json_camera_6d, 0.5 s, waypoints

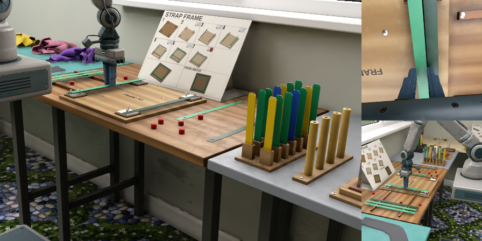R -247 -134 1626, -3 95 31, -72 -23 66, 18. Base. Camera 422, 3 -95 -31
{"arm": {"position": [-0.247, -0.134, 1.626], "rotation": [-0.697, 0.202, -0.689, -0.717, -0.230, 0.658], "gripper": 0.018}, "base": [0.000, 0.000, 0.000]}

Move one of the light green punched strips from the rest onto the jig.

{"arm": {"position": [-0.247, -0.127, 1.628], "rotation": [-0.703, 0.196, -0.684, -0.710, -0.237, 0.663], "gripper": 0.033}, "base": [0.000, 0.000, 0.000]}
